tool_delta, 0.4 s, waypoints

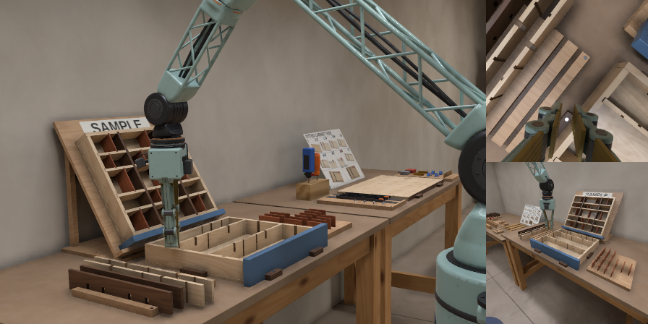R -196 375 1478, 0 100 1, 6 -1 100, 18. Camera 477, 0 12 99, 100 2 0

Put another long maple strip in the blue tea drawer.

R534392506501500556500
